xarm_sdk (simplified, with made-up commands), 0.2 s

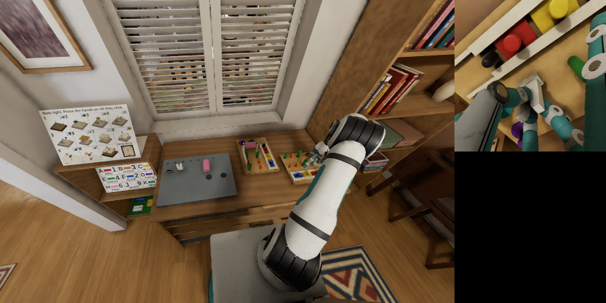R 522 -461 80, 0 -1 -100, 100 1 0, 5, tips 0 -11 145, 98 -32 141, 6 9 146, -6 9 146, -89 -29 145. Base. Head -8 48. Camera 20 173 815, 66 -9 -74, -14 -99 0
arm.set_servo_cartesian([522.3, -461.3, 80.3, -179.9, 0.5, 90.8])
arm.set_gripper_position(28)
arm.move_thumb(0.0, -10.8, 145.3)
arm.move_index(98.1, -31.9, 141.3)
arm.move_middle(6.0, 8.7, 145.5)
arm.move_ring(-6.0, 8.7, 145.7)
arm.move_little(-89.3, -28.9, 145.3)
base.move(0.0, 0.0, 0.0)
head.move(-8.1, 48.0)

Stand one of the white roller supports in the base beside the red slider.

arm.set_servo_cartesian([522.4, -461.0, 72.4, -179.9, 0.5, 90.8])
arm.set_gripper_position(0)
arm.move_thumb(0.0, -3.8, 141.3)
arm.move_index(99.2, -32.4, 140.5)
arm.move_middle(2.0, 2.7, 141.5)
arm.move_ring(-2.0, 1.7, 141.7)
arm.move_little(-89.6, -29.2, 145.2)
base.move(0.1, 0.2, 0.0)
